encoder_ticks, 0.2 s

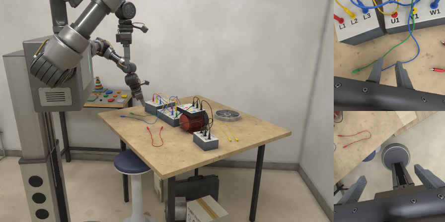R joints 139 -4 -87 109 -69 45 -147, 312 54 524, 0 0 -100, 0 -100 0, 110. L joints 74 87 -109 112 -41 -35 -73, 384 604 131, 35 28 -90, 10 -96 -26, 28. Torso joints 847. Base. Camera 366 -1183 709, 10 94 -34, 99 -10 0
3624,1999,1062,3284,1263,2556,376,110,2891,3040,809,3317,1577,1652,1218,28,847,0,0,2048

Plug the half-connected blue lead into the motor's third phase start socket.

3624,2000,1063,3284,1263,2556,376,110,2898,3059,825,3280,1483,1742,1156,28,847,0,0,2048
